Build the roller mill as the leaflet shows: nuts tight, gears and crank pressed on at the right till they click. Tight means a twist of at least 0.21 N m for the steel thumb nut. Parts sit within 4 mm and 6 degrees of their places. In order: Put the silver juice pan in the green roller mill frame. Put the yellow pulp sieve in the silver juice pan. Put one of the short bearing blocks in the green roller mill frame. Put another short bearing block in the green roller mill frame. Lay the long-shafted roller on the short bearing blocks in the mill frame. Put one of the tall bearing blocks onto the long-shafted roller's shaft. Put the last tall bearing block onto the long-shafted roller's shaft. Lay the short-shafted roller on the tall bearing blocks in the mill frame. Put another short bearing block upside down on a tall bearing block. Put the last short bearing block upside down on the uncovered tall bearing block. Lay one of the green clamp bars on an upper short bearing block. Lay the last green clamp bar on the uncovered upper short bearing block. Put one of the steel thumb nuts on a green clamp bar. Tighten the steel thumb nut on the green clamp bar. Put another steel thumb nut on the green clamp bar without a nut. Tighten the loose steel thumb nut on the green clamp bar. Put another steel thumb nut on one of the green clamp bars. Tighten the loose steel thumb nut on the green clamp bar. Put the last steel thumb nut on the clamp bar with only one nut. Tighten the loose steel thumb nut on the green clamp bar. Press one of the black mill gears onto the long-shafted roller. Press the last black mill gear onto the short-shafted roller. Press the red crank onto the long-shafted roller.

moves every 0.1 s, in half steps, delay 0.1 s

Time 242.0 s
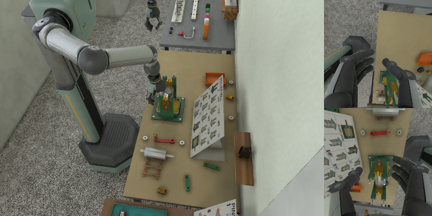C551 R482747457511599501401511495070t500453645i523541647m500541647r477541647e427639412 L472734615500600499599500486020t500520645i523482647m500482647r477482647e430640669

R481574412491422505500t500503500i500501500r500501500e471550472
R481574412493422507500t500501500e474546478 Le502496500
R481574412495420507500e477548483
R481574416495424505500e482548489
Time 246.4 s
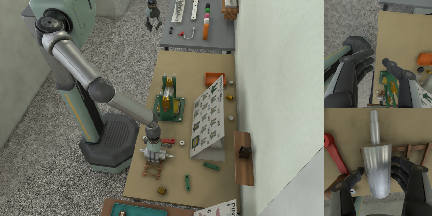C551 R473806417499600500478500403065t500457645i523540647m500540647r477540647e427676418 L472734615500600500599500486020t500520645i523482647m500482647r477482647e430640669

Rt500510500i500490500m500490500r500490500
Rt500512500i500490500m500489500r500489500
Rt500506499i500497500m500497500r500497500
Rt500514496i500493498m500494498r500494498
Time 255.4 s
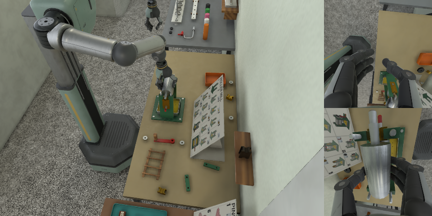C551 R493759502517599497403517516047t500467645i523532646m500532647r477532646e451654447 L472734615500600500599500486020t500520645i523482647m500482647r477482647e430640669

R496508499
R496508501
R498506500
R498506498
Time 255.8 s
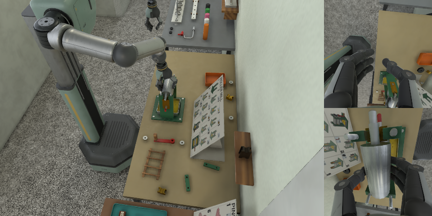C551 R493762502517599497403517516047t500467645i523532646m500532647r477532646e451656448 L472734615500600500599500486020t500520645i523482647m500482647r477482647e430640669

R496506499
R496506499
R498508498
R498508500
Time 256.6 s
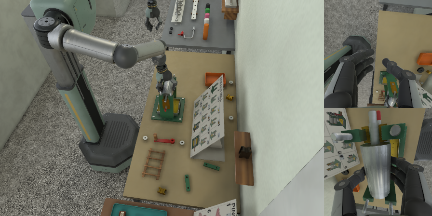C551 R493766502517599497403517516047t500467645i523531646m500531647r477531646e451658448 L472734615500600500599500486020t500520645i523482647m500482647r477482647e430640669

hold
R498496500
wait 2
R498502498t500526492i500484496m500484497r500485497
Rt500512498i500493499m500493499r500493499
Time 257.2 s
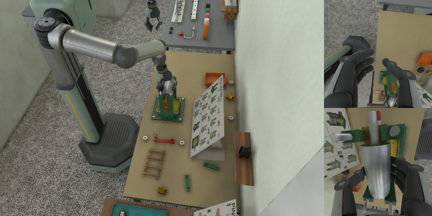C551 R493766502517599497403517516047t500467645i523531646m500531646r477531646e451658448 L472734615500600500599500486020t500520645i523482647m500482647r477482647e430640669

R498500498t500499500i500500501m500501500r500500501
Ri500501500r500501500
Rm500501500
Rt500500499i500501500r500501500
Rt500499500i500502500m500501500r500502500
Rt500494500i500505500m500505500r500505500
Rt500490500i500508500m500510500r500508500
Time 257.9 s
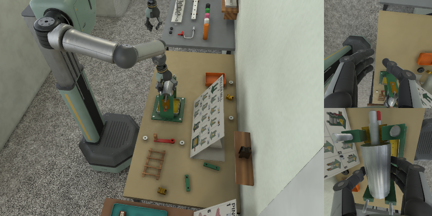C551 R493766502517599497403517516052t500464645i523534647m500534647r477534647e451658448 L472734615500600500599500486020t500520645i523482647m500482647r477482647e430640669

Rt500492500m500508500
Rt500496500m500504500
hold
hold
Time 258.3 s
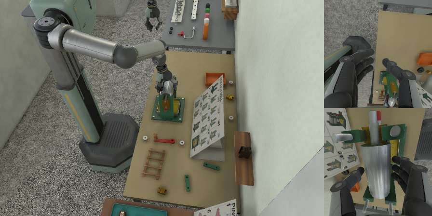C551 R493766502517599497403517516067t500457645i523542647m500542647r477542647e451658448 L472734615500600500599500486020t500520645i523482647m500482647r477482647e430640669

hold
R494478501
R490456501
R488446500
R488448500
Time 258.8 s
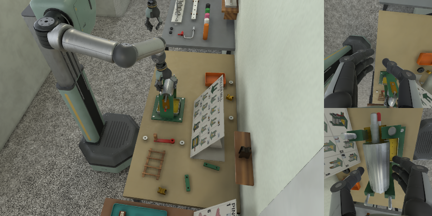C551 R492759503517599497403517516067t500457645i523542647m500542647r477542647e451654446 L472734615500600500599500486020t500520645i523482647m500482647r477482647e430640669

R490456500
R492462499
R492470501
R494476501
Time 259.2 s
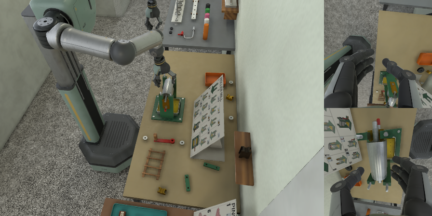C551 R490750503517598497403517516067t500457645i523542647m500542647r477542647e450649444 L472734615500600500599500486020t500520645i523482647m500482647r477482647e430640669

R494482499
R496486499
R498492498
hold
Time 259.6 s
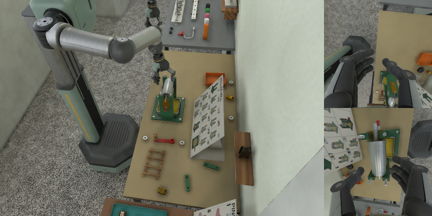C551 R489746503517599497403517516067t500457645i523542647m500542647r477542647e450647444 L472734615500600500599500486020t500520645i523482647m500482647r477482647e430640669

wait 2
Rt500498500i500503500m500502500r500503500
Rt500490503i500519500m500509502r500519500
Rt500479503i500536497m500521502r500536497
Rt500475501i500552485m500527500r500552485
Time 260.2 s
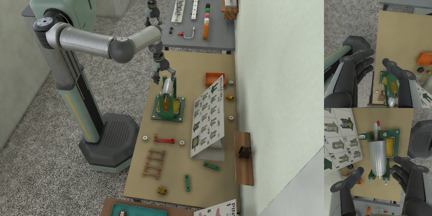C551 R489746503517599497403517516078t500452647i523552648m500547648r477552648e450647444 L472734615500600500599500486020t500520645i523482647m500482647r477482647e430640669

Rt500478498i500537486m500523498r500537486
Ri500523487r500523487
Rt500490497i500512491r500512491
Rt500495498r500507495
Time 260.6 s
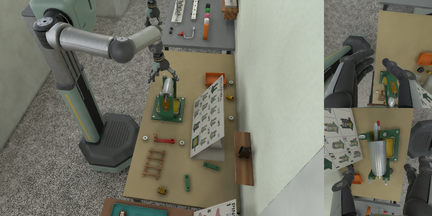C551 R489746503517599497403517516126t500429646i523597633m500573647r477597633e450647444 L472734615500600500599500486020t500520645i523482647m500482647r477482647e430640669

Rt500497499r500504497
R494498487t500503500i500501499m500497500
R488496463502500502500t500507500m500493500
R482492432503502504500t500510500m500490500
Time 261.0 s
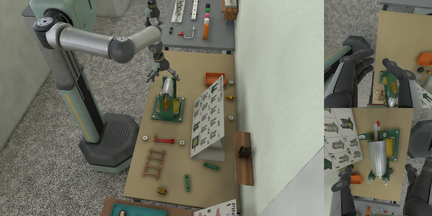C551 R489745501517599497403517516126t500427645i523603629m500572647r477603629e448647440 L472734615500600499599500486020t500520645i523482647m500482647r477482647e430640669

R474490407501504504500t500511499m500490499e458482423
R469492389501504504500t500509499m500490499e447480415
R470500385501504504500t500507499m500490499
R470512383501504506500t500506500m500490500
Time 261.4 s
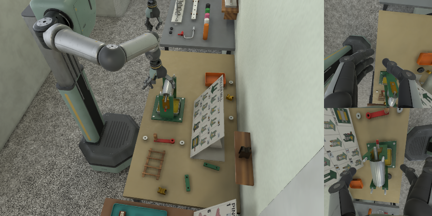C551 R484743480514599498403514518102t500439645i523603629m500558647r477603629e437644422 L472734615500600499599500486020t500520645i523482647m500482647r477482647e430640669

R468524385t500506500m500489500
R469536387501504504500t500507500m500489500
R471544389501504504500t500508500m500488500
R471552391501504506500t500508500m500488500e443514456
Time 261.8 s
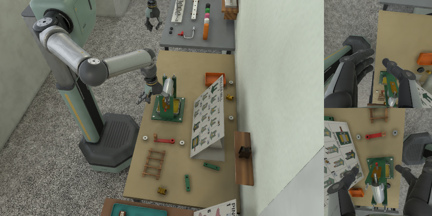C551 R478749456511599499403511521083t500445645i523603629m500546646r477603629e422647408 L472734615500600499599500486020t500520645i523482647m500482647r477482647e430640669

R472556393501504504500t500509500m500495500e448512463
R472560395501504504500t500509500m500495500
R473558399501504504500t500509500m500497500
R473558399501504504500t500509500
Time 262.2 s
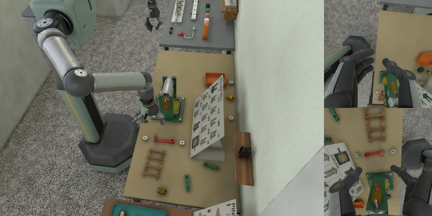C551 R472761432507600499403507524065t500454645i523603629m500537647r477603629e412651401 L472734615500600500599500486020t500520645i523482647m500482647r477482647e429641669

R472560397501504504500t500501500m500494500
R472562395501504504500t500510499i500496503m500481496r500498502
R475558399501504504500t500502500i500500499m500501500r500499500e488516498
R476554407t500504500i500501499m500501500
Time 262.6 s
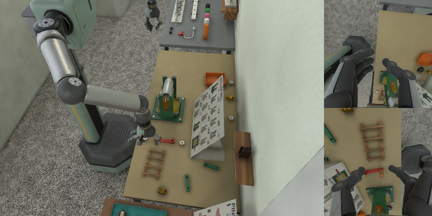C551 R466774410503600500404503527047t500462645i523600631m500526645r477602630e407656399 L472734615500600500599500486020t500520645i523482647m500482647r477482647e430640669

R478546422498502502500m500510502r500502498
R480540436498502502500t500501500r500502498
R486530448500502502500
R488524459r500504496
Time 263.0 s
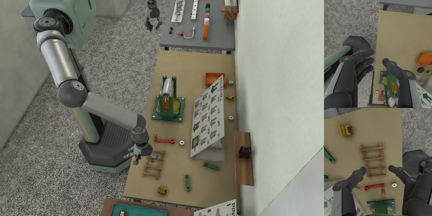C551 R462784393501600500404501528053t500463645i523603629m500534647r477599632e408661400 L472734615500600500599500486020t500520645i523482647m500482647r477482647e430640669

R489520469500502500500r500503498
R492516475
R495512481r500504497
R496510486498500500500r500502498
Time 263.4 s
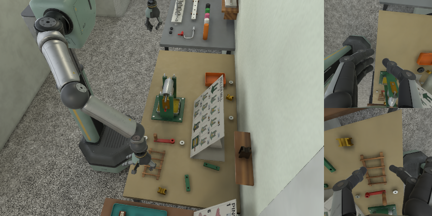C551 R460788386501600501404500529054t500463645i523603629m500535647r477601631e408663401 L472734615500600500599500486020t500520645i523482647m500482647r477482647e430640669

R496510488
R495508491r500501499
R495504495500502500500
hold
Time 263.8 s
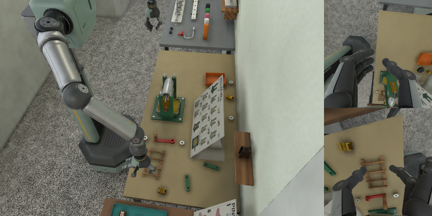C551 R459790384500600500404500529054t500463645i523603629m500535647r477601631e409664401 L472734615500600500599500486020t500520645i523482647m500482647r477482647e430640669

R500500502500500500500
hold
B503498500
B513494500
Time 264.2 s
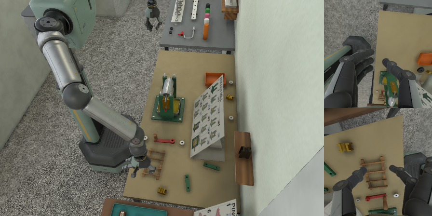C551 R460789384500600500405500530054t500463645i523603629m500535647r477602630e409664401 L472734615500600500599500486020t500520645i523482647m500482647r477482647e430640669

B525488500
B536483500
B542479500
B544478500
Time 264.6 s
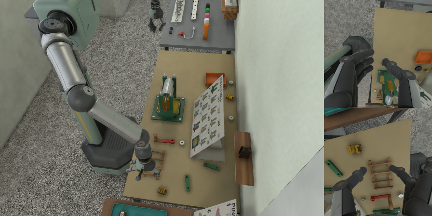C551 R470789377500600500405500530054t500463645i523603629m500535647r477602630e422664393 L482734608500600499599500486020t500520645i523482647m500482647r477482647e443640660

B540480501
R494500501 B531485501
B520491500
hold
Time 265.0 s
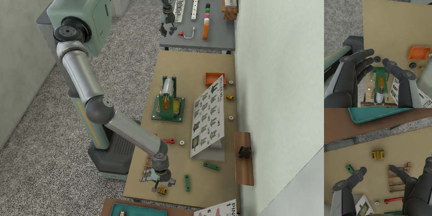C551 R486790366500600500404500530054t500463645i523603629m500535647r477602630e435664383 L497734597500600500599500486020t500520645i523482647m500482647r477482647e455640651

hold
hold
hold
hold
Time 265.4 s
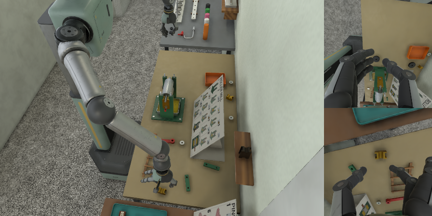C551 R485789367500600500405500530054t500463645i523603629m500535647r477602630e435664384 L497734597500600499599500486020t500520645i523482647m500482647r477482647e455640651

hold
hold
hold
hold
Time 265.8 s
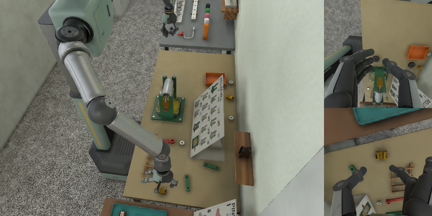C551 R486790366500600500405500530054t500463645i523603629m500535647r477602630e435664384 L498734597500600500599500486020t500520645i523482647m500482647r477482647e456640651

hold
R485510494500502500500
R472518490
R474526492500502500500
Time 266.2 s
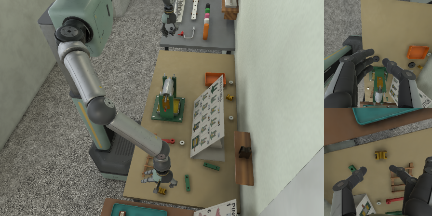C551 R484791365500600500405500531054t500463645i523603629m500535647r477602630e434665383 L498734597500600500599500486020t500520645i523482647m500482647r477482647e456640651

R488532498
R498532500
R498526500
R498520502
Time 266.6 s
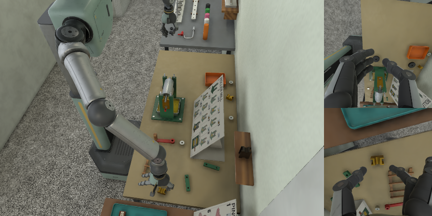C551 R482797364500600500405500531054t500463645i523603629m500535647r477602630e435670385 L498734597500600500599500486020t500520645i523482647m500482647r477482647e456640651

R498516500
hold
R498504500
hold
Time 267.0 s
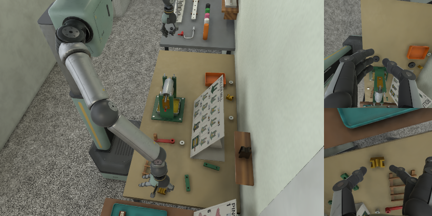C551 R482800365500600500405500531054t500463645i523603629m500535647r477602630e436671386 L498734597500600500599500486020t500520645i523482647m500482647r477482647e456640651

hold
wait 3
R500514500
R500526502
R500530502
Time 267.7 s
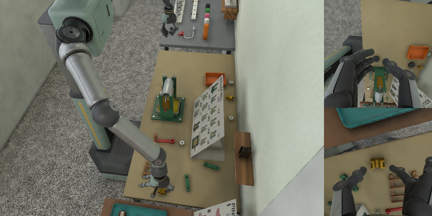C551 R482802365500600500405500531054t500463645i523603629m500535647r477602630e437674387 L498734597500600500599500486020t500520645i523482647m500482647r477482647e456640651

R500530500
R498530500
R498526502
R498516502
